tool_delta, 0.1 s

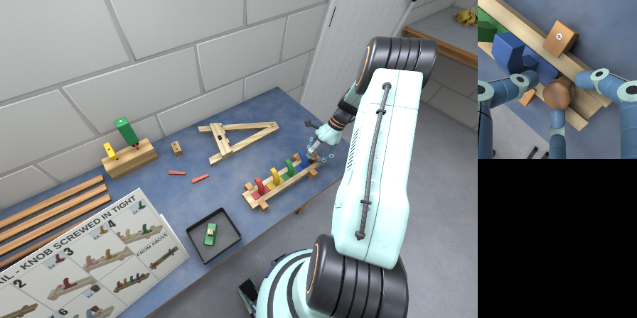R 302 707 515, -33 92 -23, 74 40 55, 44, tips 0 -30 146, 25 15 145, -26 15 146. Base. Camera 760, 0 82 58, 100 0 0

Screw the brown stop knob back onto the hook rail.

R501500502498477448502t500500500i502501501m499500500 B500500500
